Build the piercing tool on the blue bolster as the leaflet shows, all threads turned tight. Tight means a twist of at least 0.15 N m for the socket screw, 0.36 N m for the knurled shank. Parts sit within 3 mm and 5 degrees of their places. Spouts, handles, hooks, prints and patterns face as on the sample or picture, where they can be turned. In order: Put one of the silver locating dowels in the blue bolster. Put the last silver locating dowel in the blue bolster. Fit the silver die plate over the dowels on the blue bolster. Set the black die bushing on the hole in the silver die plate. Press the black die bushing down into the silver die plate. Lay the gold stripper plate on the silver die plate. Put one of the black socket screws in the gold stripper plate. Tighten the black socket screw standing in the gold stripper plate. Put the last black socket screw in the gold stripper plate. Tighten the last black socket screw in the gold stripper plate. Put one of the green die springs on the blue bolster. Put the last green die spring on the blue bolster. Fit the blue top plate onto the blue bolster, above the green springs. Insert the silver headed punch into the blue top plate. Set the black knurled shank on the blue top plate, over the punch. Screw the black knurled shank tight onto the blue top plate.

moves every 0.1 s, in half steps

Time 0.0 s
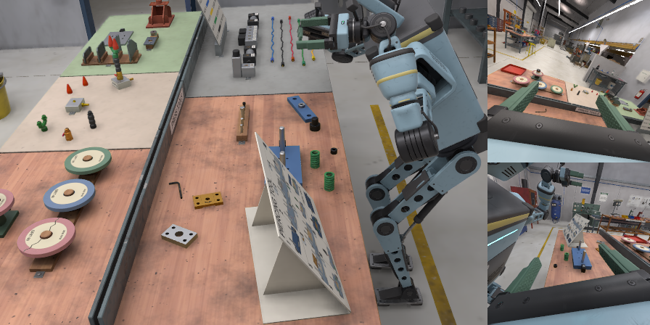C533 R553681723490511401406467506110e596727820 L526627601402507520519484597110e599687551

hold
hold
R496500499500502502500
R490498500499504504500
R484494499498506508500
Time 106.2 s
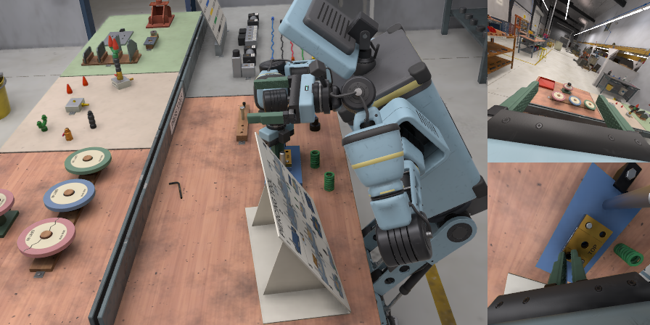C533 R510740619501600501576499565011e512696695 L492627503402507516514484598110e566687457

R500500500500502500500
hold
R500500500500502500510
R500498498500502500508
hold
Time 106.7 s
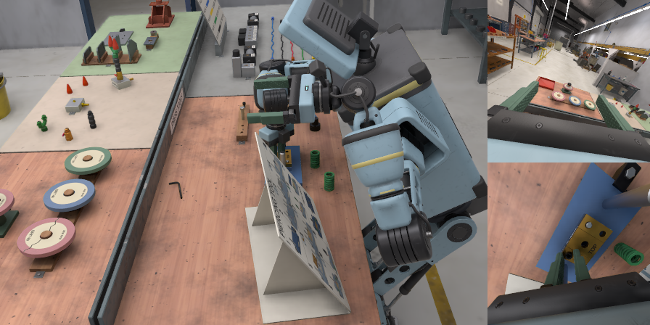C533 R510740619501600500576499565019e512696695 L492627503402507516514484598110e566687457

hold
hold
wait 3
R500484500
R500468500500498500500e496466501
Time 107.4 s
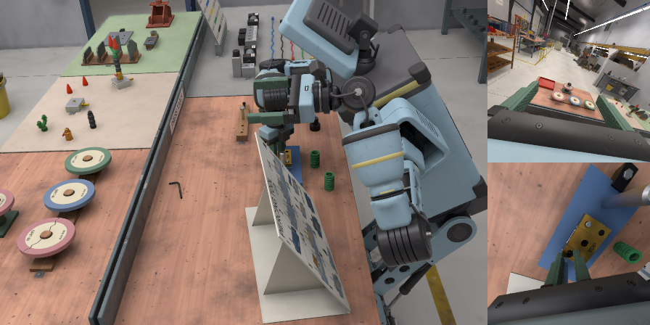C533 R510738619501600500576499565019e512696695 L492627503402507516514484598110e566687457

R500456502500490500500e496446499
R499454504500480500516e498452500
R489460515500472502500
R476468529499470504500
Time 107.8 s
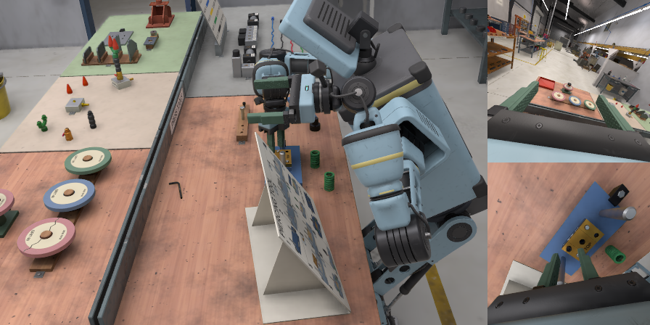C533 R509729621500600501565499576035e512686696 L492627503402507516514484598110e566687457

R465480542498468507500
R459486550496466509500
R458490554498466509500
R459492556501466506500
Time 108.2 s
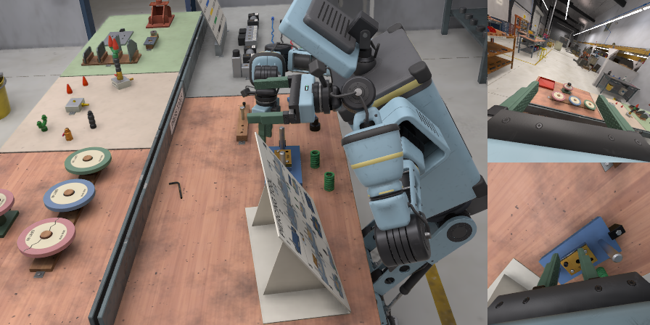C533 R500726632495600498543504590035e517685706 L492627503402507516514484598110e566687457

R459492556504466499500
R460490554504466493500
R467492548504470493500
R473494540504474493500
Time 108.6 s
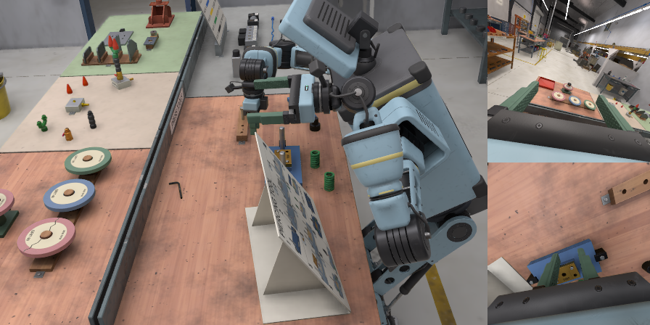C533 R492724643499600500521500598035e521685712 L492627503402507516514484598110e566687457

R481494530503482495500e507486511
R488496518501488498500e507482511
R494498508
hold
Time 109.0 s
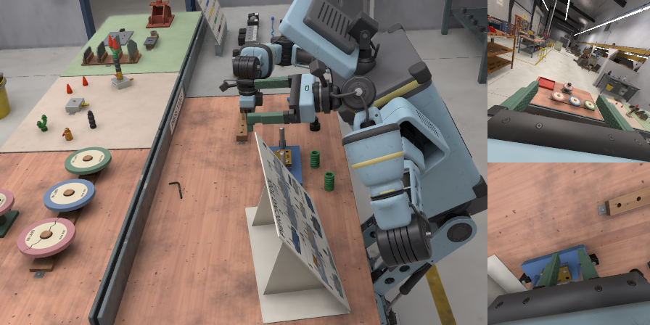C533 R490723647501600501513499599035e522682714 L492627503402507516514484598110e566687457

hold
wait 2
B498497500
B493491500
B488484500
